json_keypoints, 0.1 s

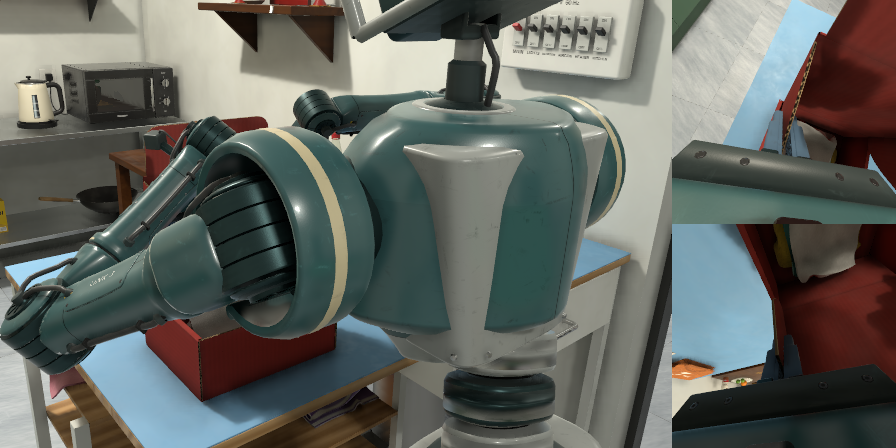R 495 -106 228, 51 -4 -86, 9 100 1, 3. L 489 119 226, 62 10 -78, 16 -99 0, 6. Base. Camera -368 501 570, 72 -61 -33, -64 -77 3
{"right": {"points": [433.9, -101.0, 330.9, 494.1, -117.1, 227.7, 496.3, -94.3, 228.0]}, "left": {"points": [414.3, 107.1, 318.7, 491.2, 105.8, 225.7, 486.9, 131.9, 225.5]}, "base": [0.0, 0.0, 0.000]}

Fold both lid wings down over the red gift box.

{"right": {"points": [424.3, -100.8, 325.3, 489.0, -117.4, 224.9, 491.3, -93.0, 225.3]}, "left": {"points": [405.6, 105.8, 312.3, 486.3, 104.2, 222.4, 481.8, 131.7, 222.2]}}
